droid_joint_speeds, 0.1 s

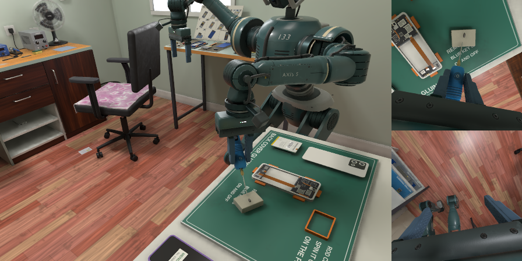R joints -26 135 40 108 -51 82 -138, 398 -251 193, 0 0 -100, 0 -100 0, 110. L joints 102 41 -98 60 93 -93 -96, 590 360 91, 4 9 -100, 92 -40 0, 29. Torso joints 253. Base. Camera 967 781 492, -45 -75 -49, -84 54 -5

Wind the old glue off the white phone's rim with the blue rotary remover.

[0.00, 0.00, 0.00, 0.00, 0.00, 0.00, 0.00, 0.00, 0.00, 0.00, 0.00, 0.00, 0.00, 0.00, 0.00, 1.00, 0.000, 0.000, 0.000, 0.00]
